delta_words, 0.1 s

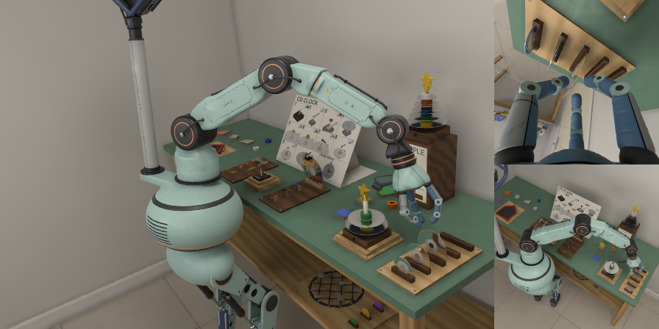R 373 633 976, 20 92 -34, 86 1 52, 27, tips 0 -22 146, 19 11 147, -19 11 146. Base. Camera 742, -6 39 92, 99 15 0

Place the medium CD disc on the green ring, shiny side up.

R right 3 down 12 near 4 tipaway 0 open 1t500500500i500500500m499500500 B500500500
